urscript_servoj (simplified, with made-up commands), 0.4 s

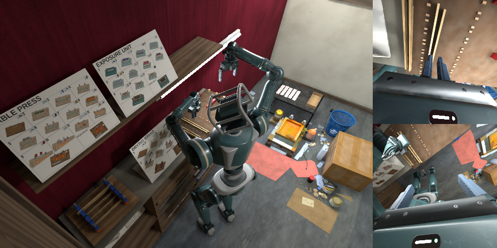R joints 163 35 -129 84 -38 108 -143, 372 -239 498, 0 0 -100, 0 -100 0, 110. L joints 85 -1 -87 65 -96 90 85, 498 -64 113, 0 0 -100, 33 -94 0, 13. Torso joints 426. Base. Camera -550 663 1430, 57 -35 -74, -54 -84 -1
right: servoj([2.8372, 0.6180, -2.2577, 1.4708, -0.6611, 1.8894, -2.4981])
right: rq_move(0)
left: servoj([1.4750, -0.0246, -1.5258, 1.1259, -1.6742, 1.5766, 1.4891])
left: rq_move(225)
set_torso([0.426])
set_base([0.000, 0.000, 0.0000])

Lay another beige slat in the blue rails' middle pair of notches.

left: servoj([1.4681, -0.0271, -1.5279, 1.1197, -1.6811, 1.5647, 1.4863])
